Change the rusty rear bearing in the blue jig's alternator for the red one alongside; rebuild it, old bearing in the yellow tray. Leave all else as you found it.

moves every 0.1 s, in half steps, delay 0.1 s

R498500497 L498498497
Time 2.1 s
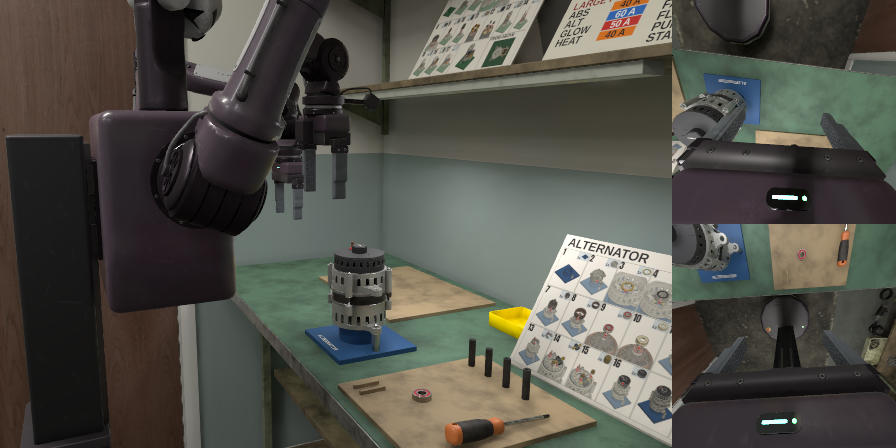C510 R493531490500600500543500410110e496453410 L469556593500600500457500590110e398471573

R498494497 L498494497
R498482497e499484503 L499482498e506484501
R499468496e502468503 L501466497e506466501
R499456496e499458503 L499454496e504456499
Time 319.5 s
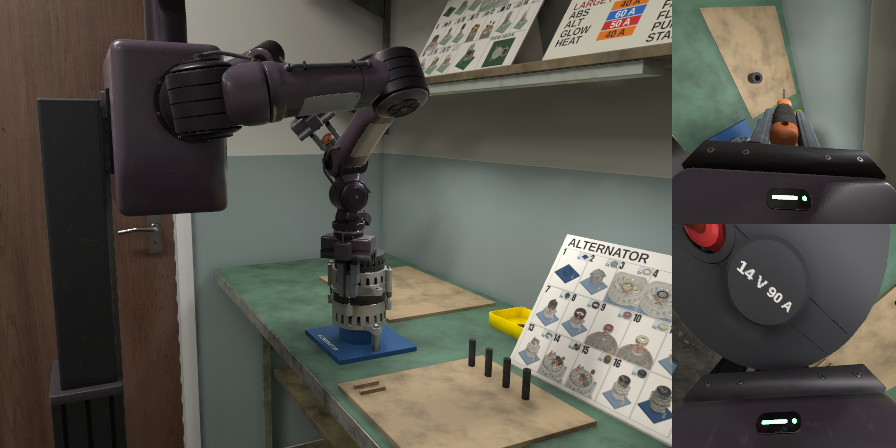C510 R505593545500600500593500464015e521485482 L499519624559576526579439497032e390477630

R500498500502500499500
hold
hold
R499498496
R498496494500500500500
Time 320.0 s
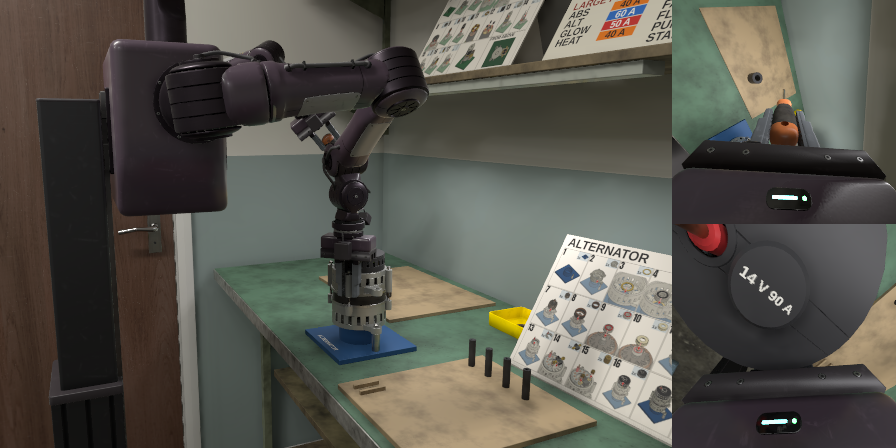C510 R505592545501600501593500464022e521485483 L499519624559576526579439498032e390477630

R497490492498500501500
R497482492498500501503
R498468494
R498454494
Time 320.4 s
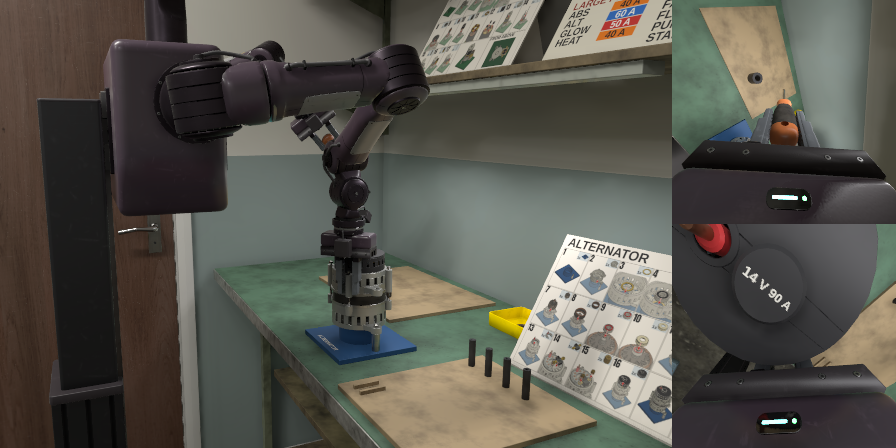C510 R505590545500600500593500464022e521484482 L499519624559576526579439498032e390477630

R498440494 L498496489497496499500
R498426494e495456486 L497494478489486502500
R502420489503498501500e496452473 L496494462480474506500
R508420480507494503500e499456457 L495492443472462509500
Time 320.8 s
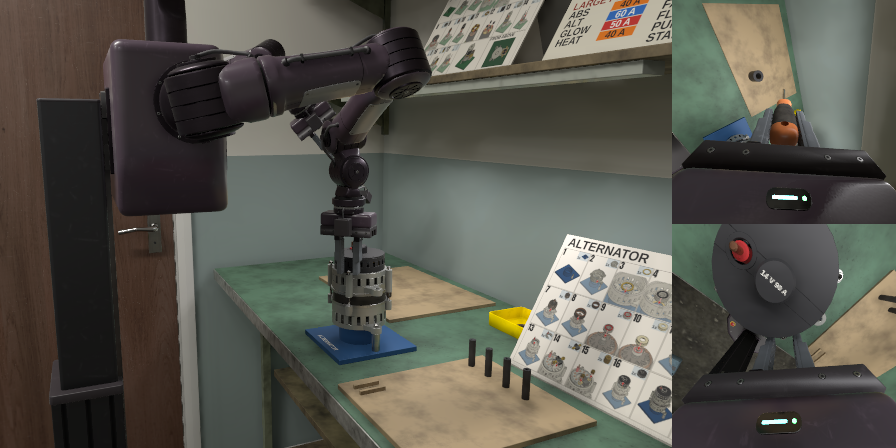C510 R505578544500600500593500464025e521476478 L499519623558578525580440504032e391475630

R515426468509490503525 L496490423465452512500e564424480
R520434455513486505500 L494486407459440514500e568402461
R526444443519480506500 L493486398455428516500e566396445
R533452431523476506500 L492486396456422518500e567412439
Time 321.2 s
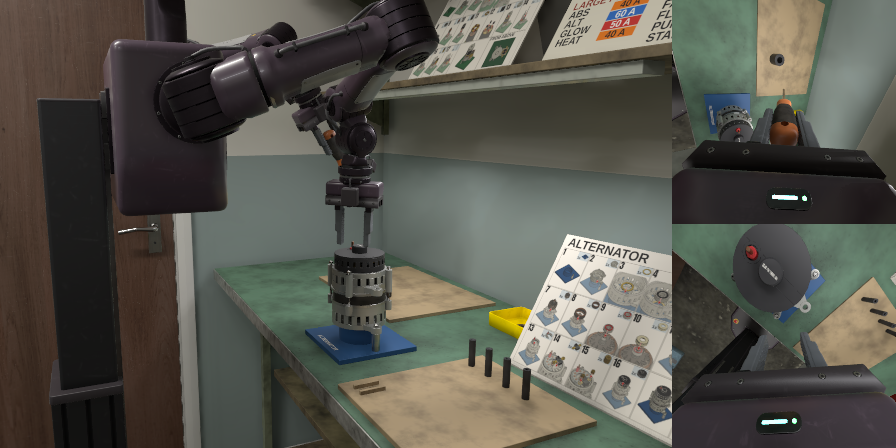C510 R508561538498600507596504471050e522467463 L498517608542588522575453546032e404458625

R537460424526474506500 L490490397460422520500e567428439
R538464421528472505500 L490496400466422521500e566444440
R540466420529472504500 L492510406470426520500e563462447
R540468420531472503500 L492526418475436520500e562488467
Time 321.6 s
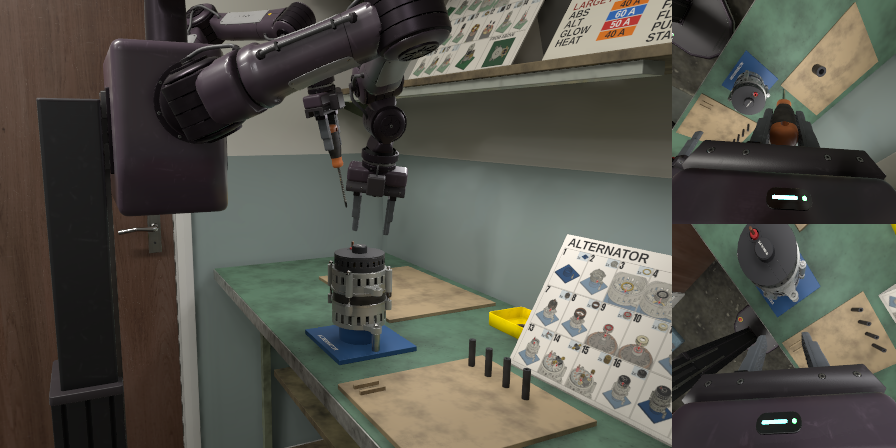C510 R517552522490596526599512492050e518469432 L497515585518598512538482591032e418441611

R541468421532472500500 L493542437481448515500e560510488
R540468420532474500500 L494560453486460512500e554524502
R541466421530474499500 L494570470491474508500e546530507
R539466422532474497500 L495568486495488503500e534530511
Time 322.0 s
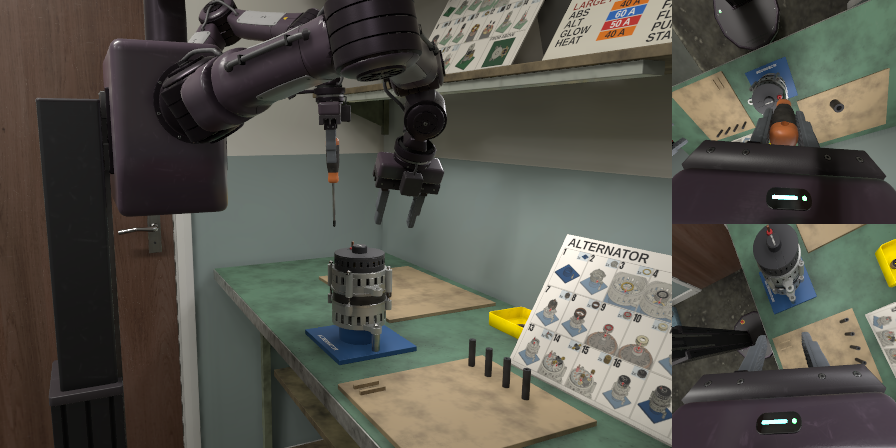C510 R526545504482587545598512516050e505478405 L496524570502600502499498600032e430442607

R537466426529476497500 L496558498498496501500e524524510
R531470435527480496500 L496544501e519518506
R523476448522486497500 L496528501
R516484463515490497500
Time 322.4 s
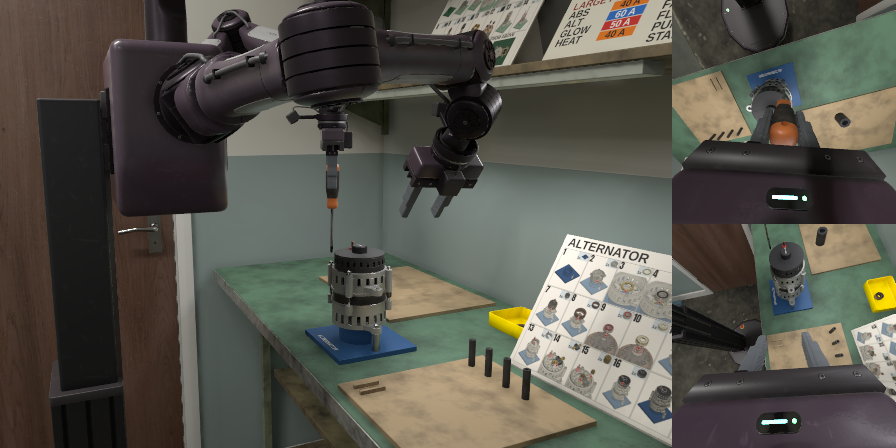C510 R535538488474575561594504535050e495485395 L496537568500600500493500600032e436447609

R509488477508492497500 L497500502499500498500
hold
hold
R497498502500500500500
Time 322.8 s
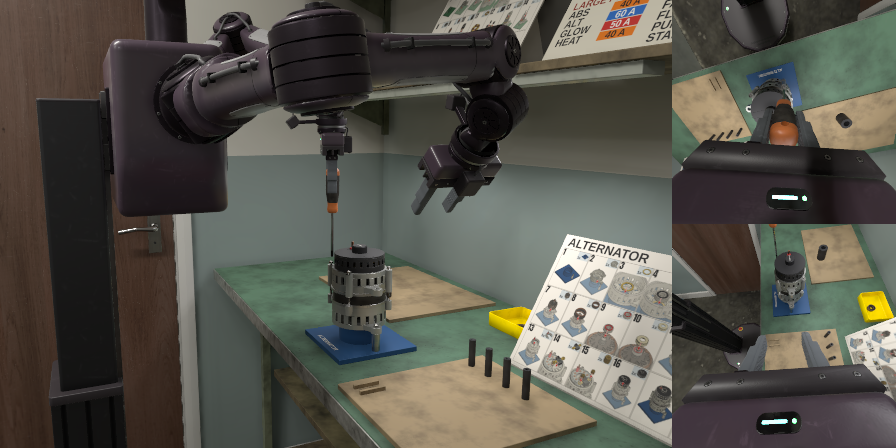C510 R537536482472571565592500540050e493487393 L496539568500600500493500600032e436448610

hold
hold
R496500501
R495500503 L495500503
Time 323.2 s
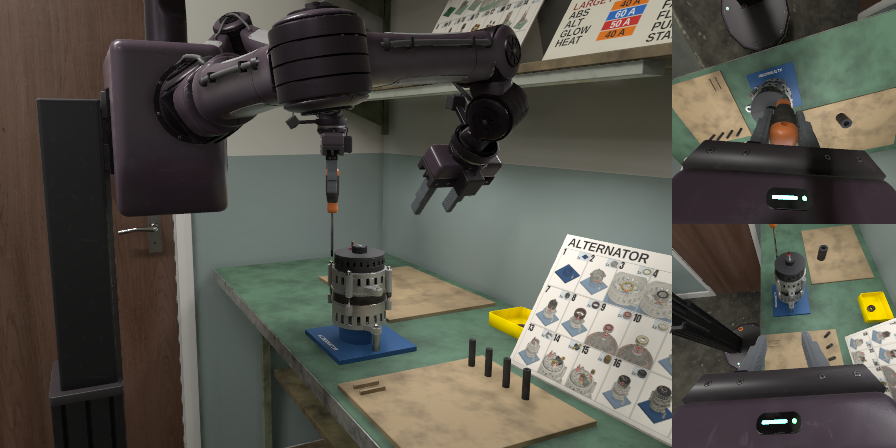C510 R538536482472571565592500540050e493487393 L496539568500600500493500600032e436448610

hold
hold
R496498501
hold
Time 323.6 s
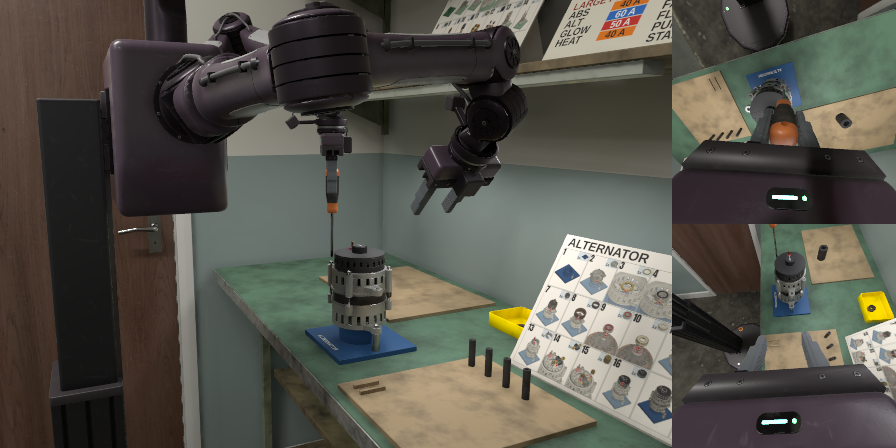C510 R537536482472571565592500540050e493487393 L496539569500600500493500600032e436448610

R496498501
hold
hold
L497498502
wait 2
L496502498500490500500
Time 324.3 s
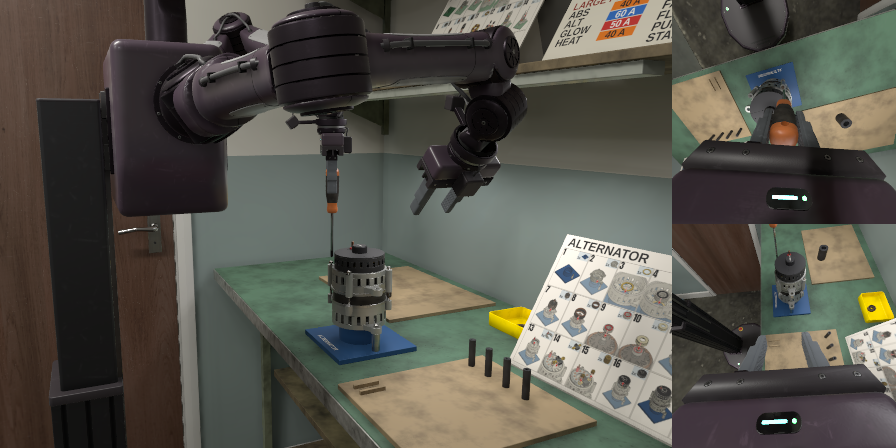C510 R537536482472571565592500540050e493487393 L496539569500600500493500600032e436448610

L495504496500478500500
L496508498500474500500
L496510501500476500500
L496512501500486500500
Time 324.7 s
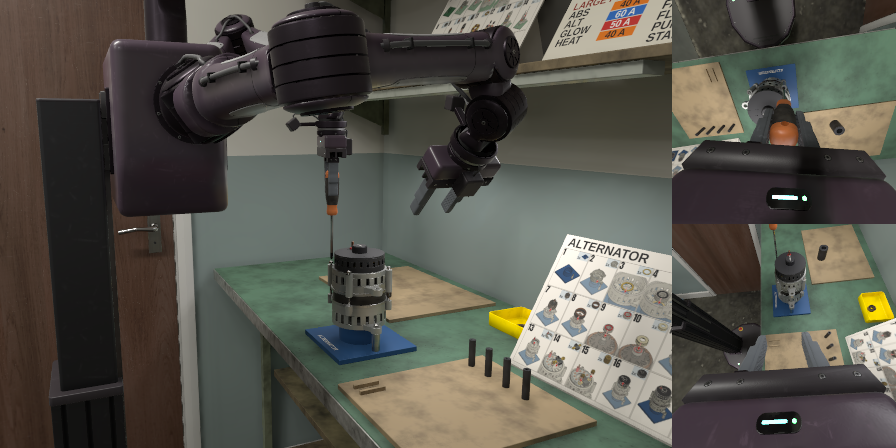C510 R537536482472571565592500540050e493487393 L496540568500600500480500598032e437449610

L496510501500502500500
L495506503500548500500e502492492
L496508505499592498500
L495508503502612499500e498484487
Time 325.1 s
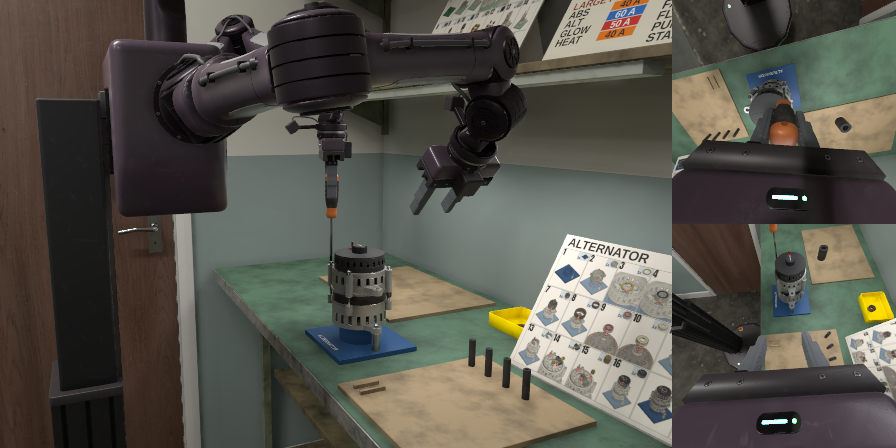C510 R537536482472571565592500540050e493487393 L495542568500600499499501600032e437449610

L494506502502616499500e499480481
L497506502502616499500
L498506501501616502500e504482481
L498506501501618502500
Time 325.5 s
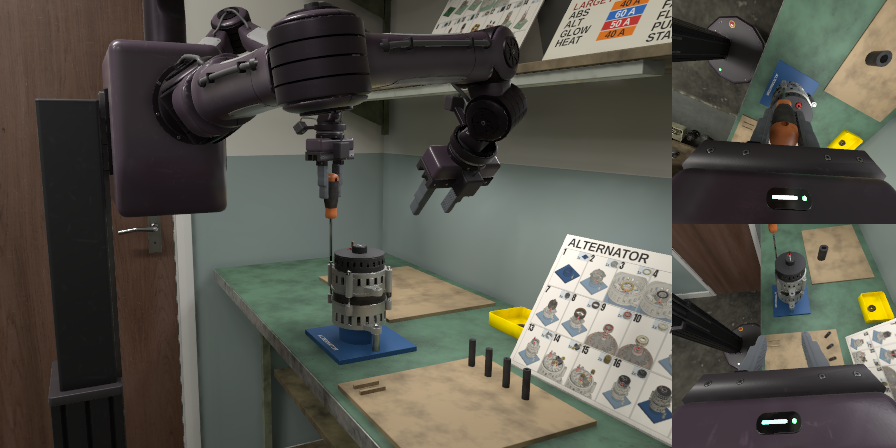C510 R537536482472571565592500540050e493487393 L495542568500600500575500566032e435446608

L498506504500618500500e506494491
L498506504500616500500
L497506507500616500500e507508503
L496506505501616497500
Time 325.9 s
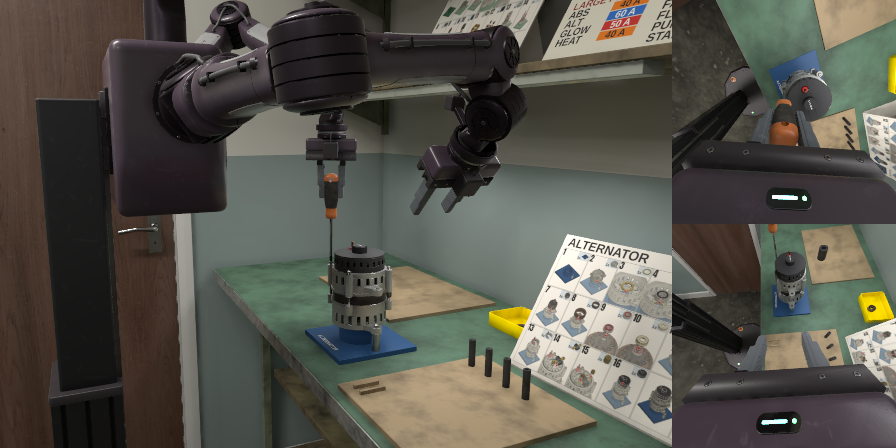C510 R537536482472571565592500540050e493487393 L496542568499600500599501484032e436443605

L495506506502616499500e504504502
L495506503502616499500e509502499
L497506502502616499500
L497506502502616499500e509502496
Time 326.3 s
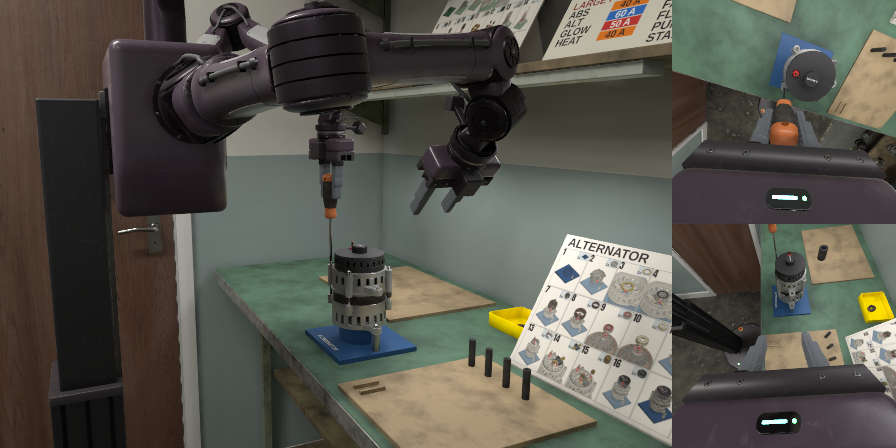C510 R537536482472571565592500540050e493487393 L496542568500600499560499420032e435444606

L497506502502616499500
L498506504502616499500e508504497
L498506504502616499500
L498506504502616499500e508502497
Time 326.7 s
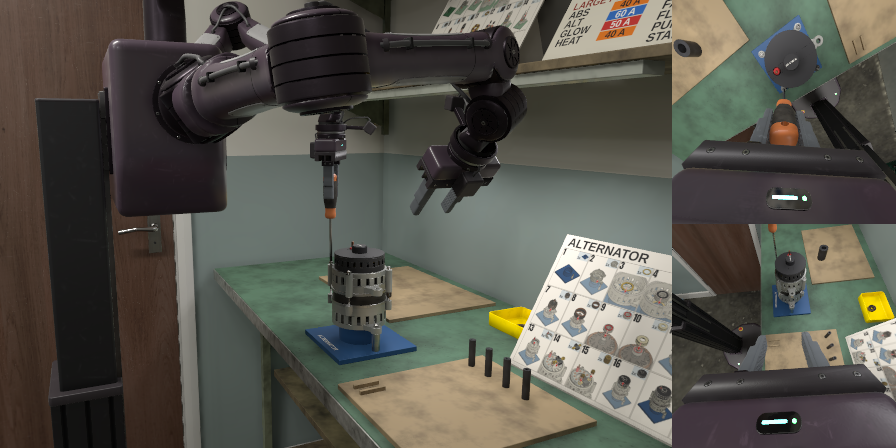C510 R537536482472571565592500540050e493487393 L496542568500600500467500406032e435443606

L498506504502616499500e509504499
L498508504502616499500
L498508504502616499500e506504498
L497508502502616499500e506502498
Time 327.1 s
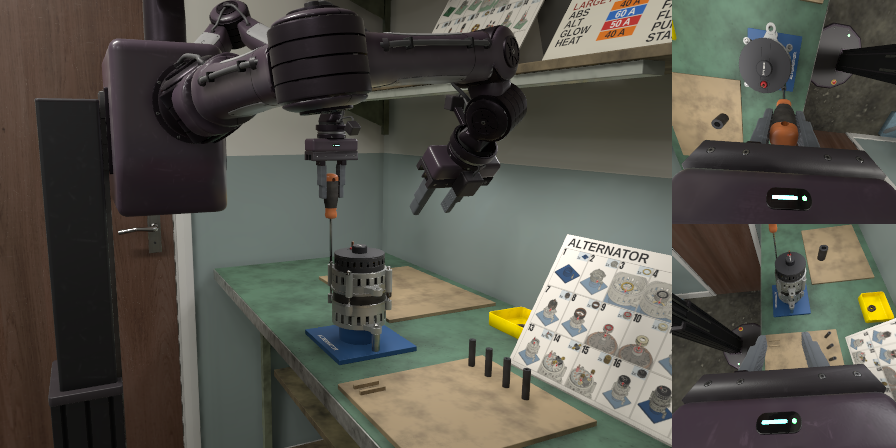C510 R537536482472571565592500540050e493487394 L496542568500600499411499455032e435443605

L498508504502618499500e508506502
L498508504502618499500e506502498
L498508504500608500500e503494491
L498508504502568499500
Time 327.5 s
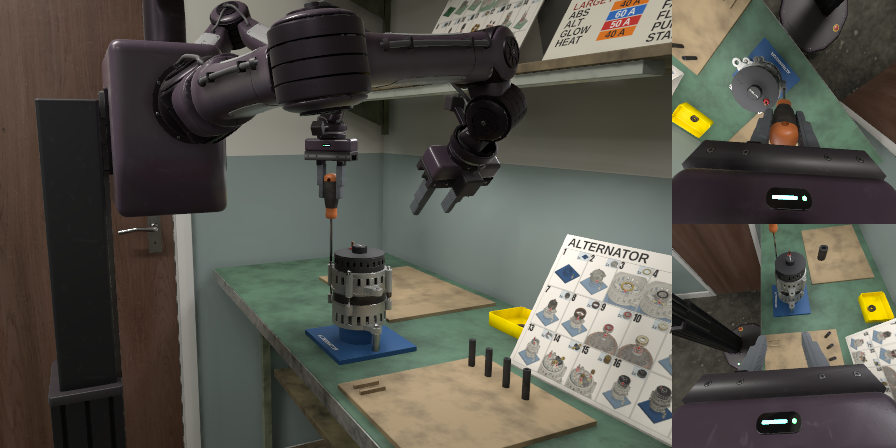C510 R537536482472571565592500540050e494487394 L496542568500600500413500549032e436443605

hold
L498508504502504499500
hold
hold
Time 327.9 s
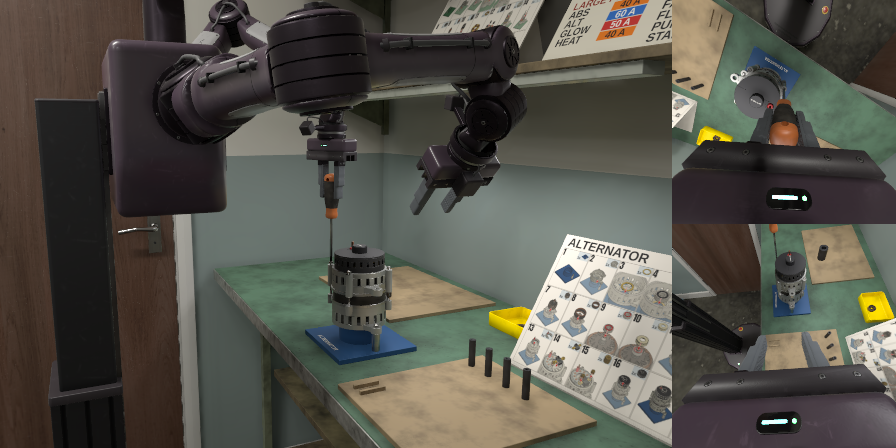C510 R537536482472571565592500540050e494487394 L496542568499600500424500566032e435442604

L495498503501494497500
L495488503502486499500
L497484502502474499500
L497486499502460499500
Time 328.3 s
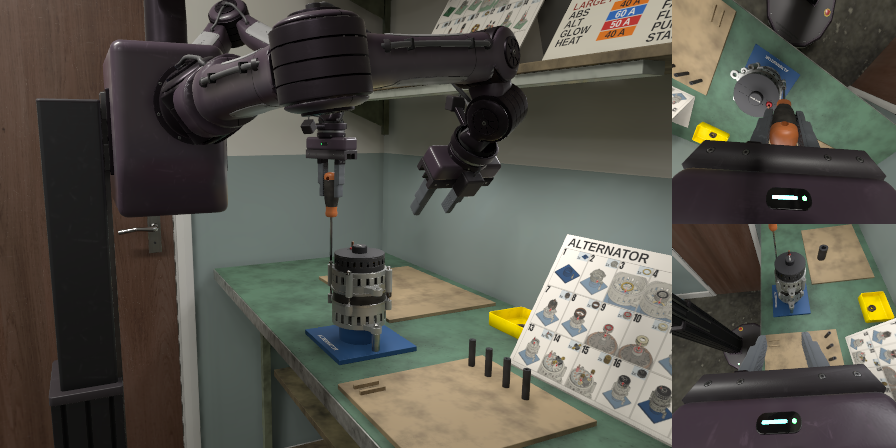C510 R537536482472571565592500540050e493487394 L496541568500600500421500562032e434442604

L494492499500432500500
L496496501500406500500
L498498501499394498500e509516513
L498500501499392498500
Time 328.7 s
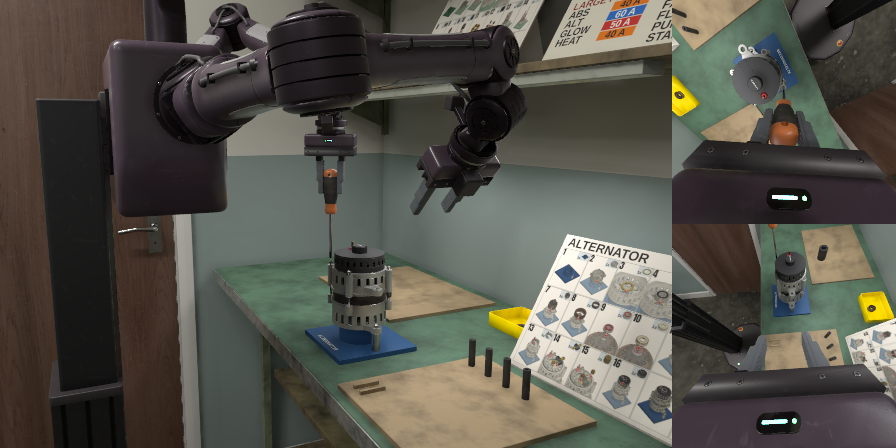C510 R537536482472571565592500540050e493487393 L496540568500600500400500507032e435444606

L496500501500390500500
L496498501500392500500
L497498502500392500500e508516509
L496500501500390500500
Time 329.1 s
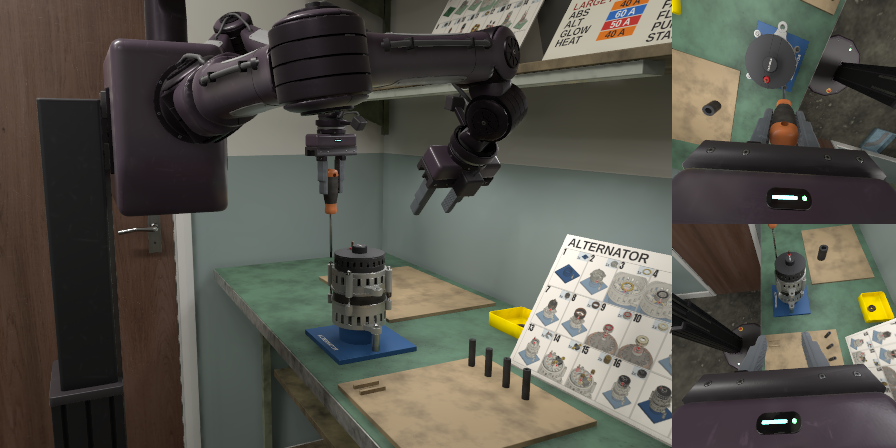C510 R537536482472571565592500540050e493487393 L496540568500600500428500431032e436448610

L496498501502392499500
L497500502500392500500e507514507
L497500502500390500500e502498496
L496498501500390500500e501496494
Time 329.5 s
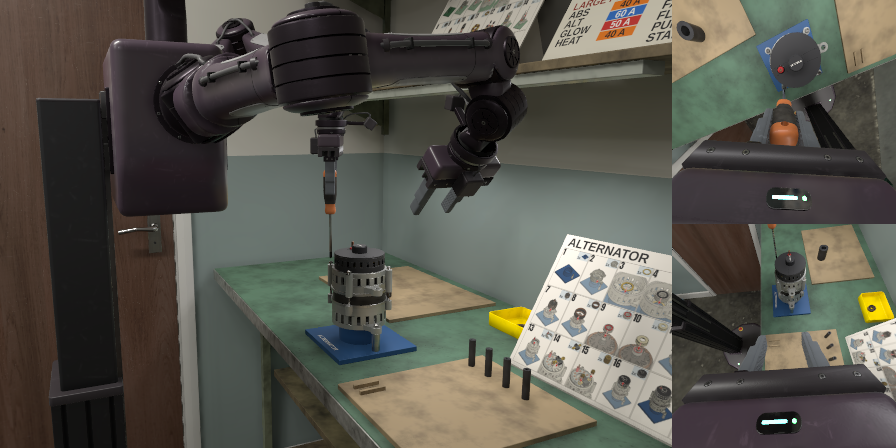C510 R537536482472571565592500540050e493487393 L496540568500600500502500400032e437451612

L496498501502392499500
L496498501502392499500e503498498
L497500499500392500500e502494496
L497498499499392498500
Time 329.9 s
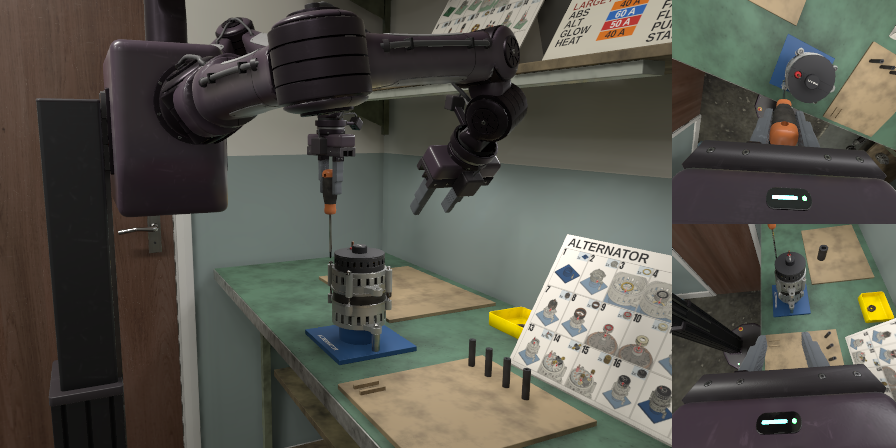C510 R537536482472571565592500540050e493487393 L496540568500600500575500434032e437451611

L497500502500390500500e503498498
L497500502500390500500e503494493
L497498499500392500500
L496498501500392500500e503504501
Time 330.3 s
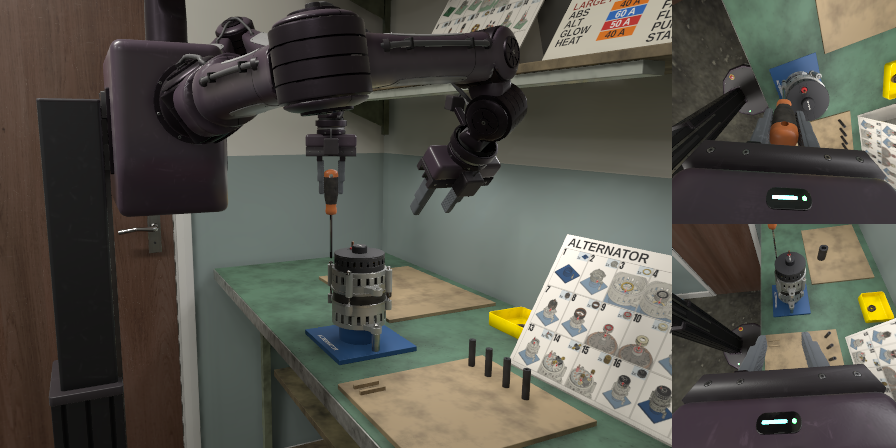C510 R537536482472571565592500540050e493487393 L496540568500600500600500500032e437450611

L497498502500390500500e501494494
L496498501500398500500
L496498501500438500500
L498500501499478498500
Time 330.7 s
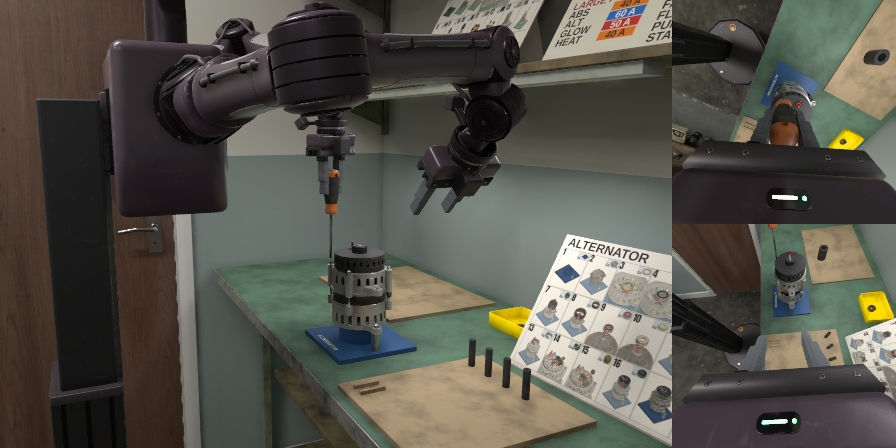C510 R537536482472571565592500540050e493487393 L495540568499600500565500576032e437451612

hold
L496498501500500500500
L496498501
L496504501
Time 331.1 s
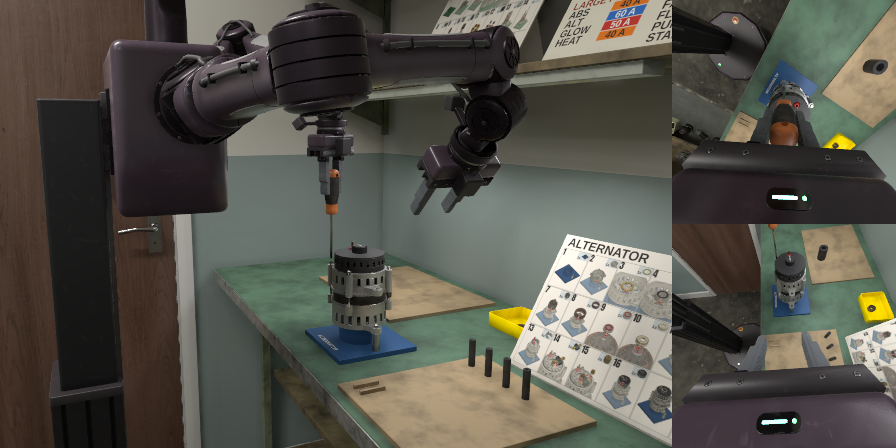C510 R537536482472571565592500540050e493487393 L496540568500600500562500579032e437452612

L493512500
L493514500
L496512501500508500500e505498497
L497508502500548500500e504490492
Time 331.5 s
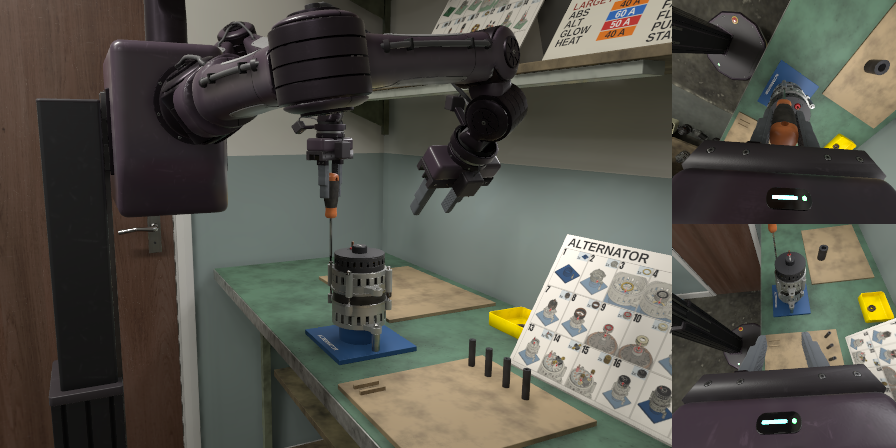C510 R537536482472571565592500540050e493487393 L495542568500600500562500578032e438453613

L495506503500590500500e503490491
L495508503500610500500
L497508502501616502500e501484484
L497508502501616502500e502480482
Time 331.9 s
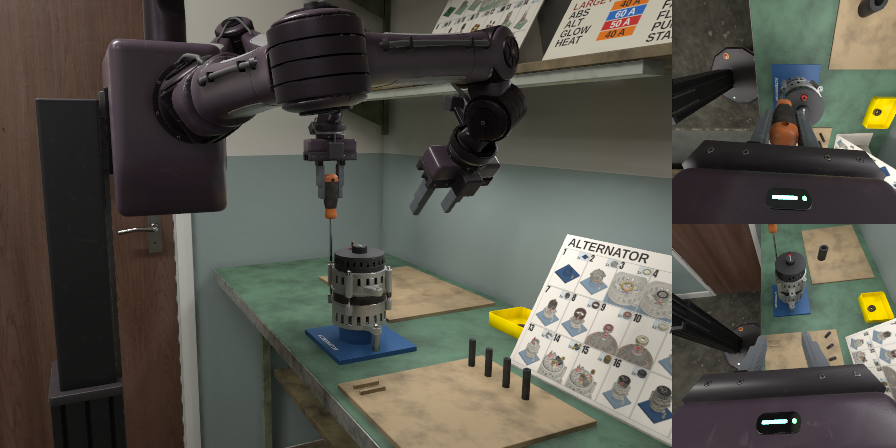C510 R537536482472571565592500540050e493487393 L495542568501600500594499534032e437450611

L497508502501616502500e501482484
L496508501500614500500e501484484
L494508502500614500500e500484483
L494508502500616500500e500484483
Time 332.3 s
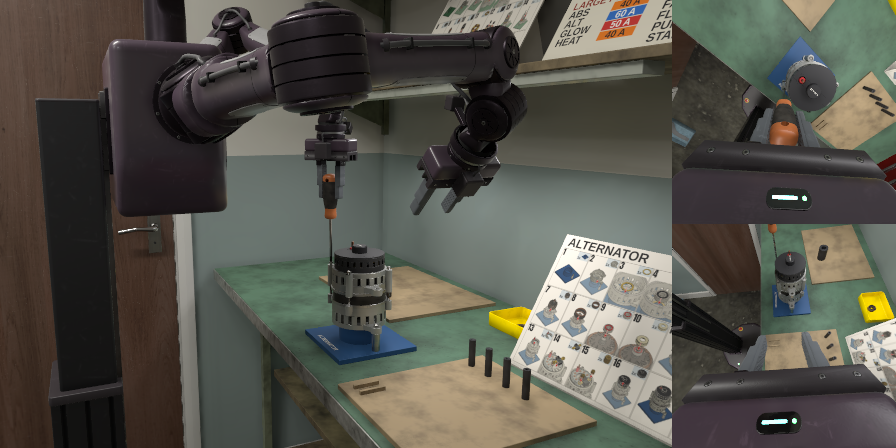C510 R537536482472571565592500540050e493487393 L495542568500600500581500442032e436446608

L495508503500616500500e504490488
L497508502501616502500e508500497
L497508502501616502500
L495508503500616500500e507506500
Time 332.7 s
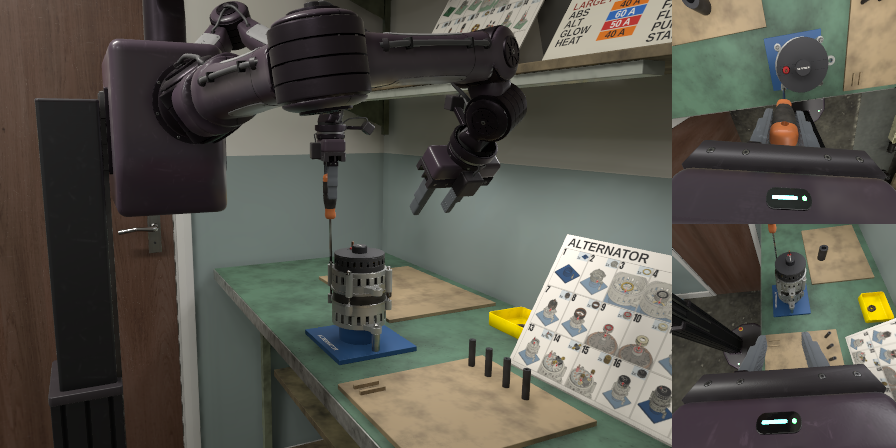C510 R537536482472571565592500540050e493487393 L496542568500600500507500400032e435443606

L495508503500616500500e506504501
L495508503500616500500e508506502
L495508503500614500500e509504499
L497508502500614500500e508502497
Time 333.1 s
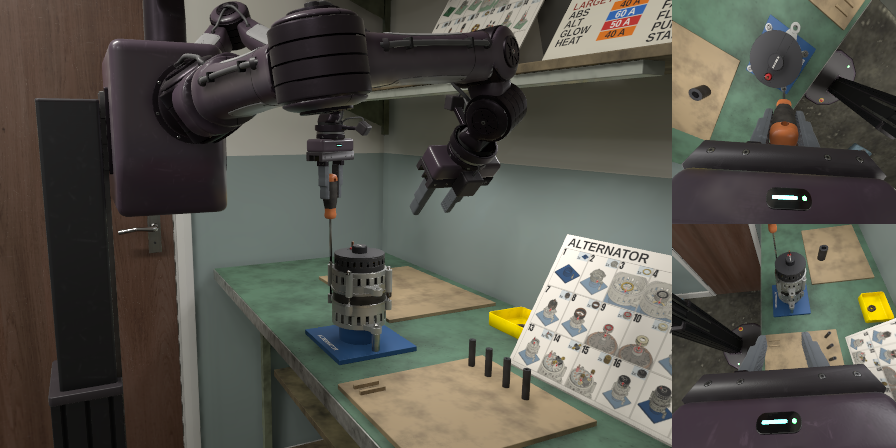C510 R537536482472571565592500540050e493487393 L495542568500600500429500430032e435443606

L497508502501616502500e509504499
L497508502501616502500
L495508503500614500500e506504498
L495508503500614500500e504502499
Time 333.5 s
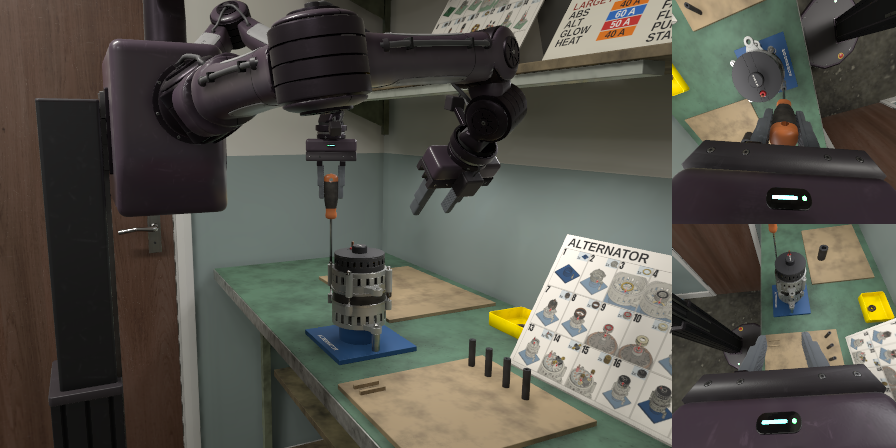C510 R537536482472571565592500540050e493487393 L496542568500600500400500509032e436443605

L495506503500608500500
L495506503500568500500
hold
L496506501
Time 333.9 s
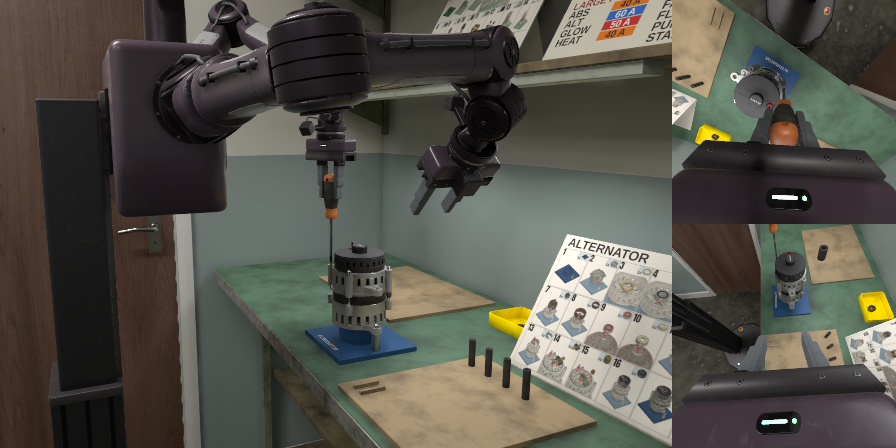C510 R537536482472571565592500540050e493487393 L495542568500600499424500565032e435442604

hold
hold
L495498503500496500500
L495488503500488500500
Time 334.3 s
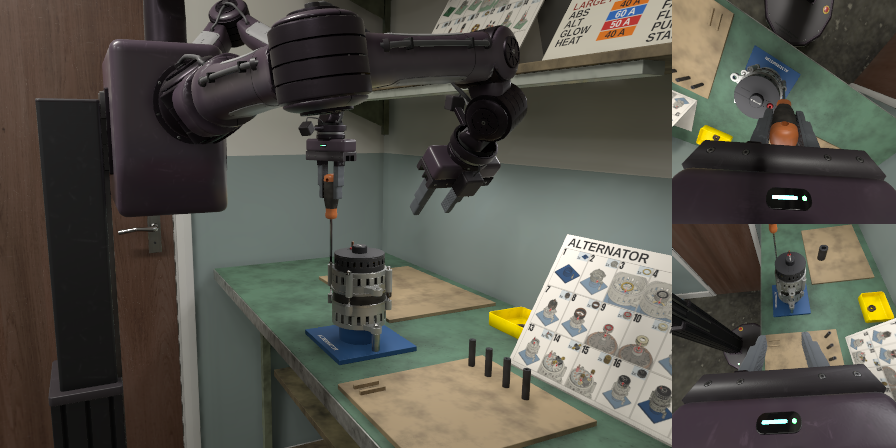C510 R537536482472571565592500540050e493487393 L495542568500600500424500565032e435442604

L497484502500476500500
L497486499500460500500
L494492499500430500500
L496496501500404500500
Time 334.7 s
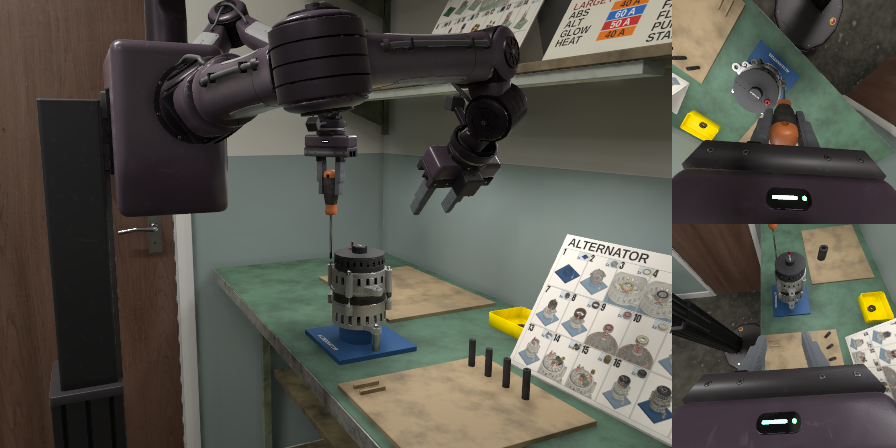C510 R537536482472571565592500540050e493487393 L495540568500600500410500543032e434442605

L498500501500394500500e511516509
L499500503500392500500
L497498502502392499500
L496498501502392499500
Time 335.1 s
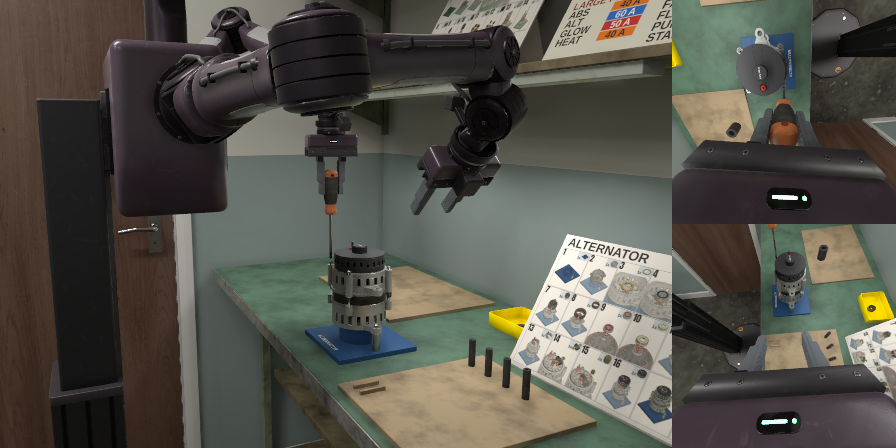C510 R537536482472571565592500540050e493487393 L496540568500600500406500465032e435445608

L496500501500392500500e508516509
L496500501500392500500
L496498501500392500500
L496498501500390500500
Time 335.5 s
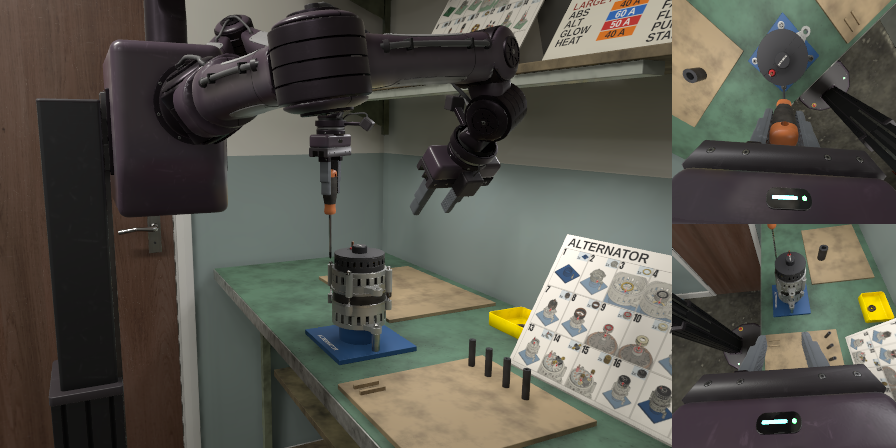C510 R537536482472571565592500540050e493487393 L495540568500600500461500408032e437449610

L497498502501390497500e504502499
L497500502502392499500e501490494
L497498499500392500500
L496498501500390500500e503502498
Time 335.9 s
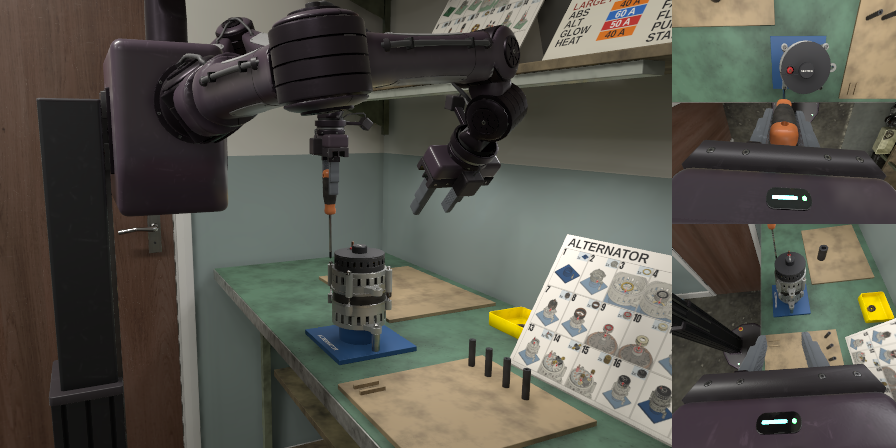C510 R537536482472571565592500540050e493487393 L495540568500600500532500405032e437450611

L496500501500392500500e499494496
L496498501500392500500
L496498501500390500500e504500499
L498500501500390500500e501494494
